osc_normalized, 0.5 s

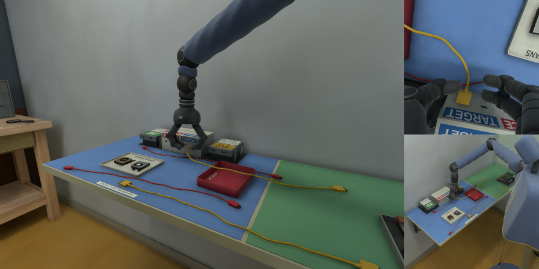R 718 -428 54, 5 0 -100, 29 96 2, 36, tips 0 -30 159, 15 28 160, -15 28 160. Base. Camera -88 -477 332, 97 -2 -26, -1 -100 2

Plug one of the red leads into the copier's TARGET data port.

[-0.146, 0.289, 0.272, -0.011, 0.008, 0.696, 0.37, 0.000, 0.000, 0.000, 0.000, 0.000, 0.000, 0.000, 0.000, 0.000, 0.000, 0.000, 0.000]
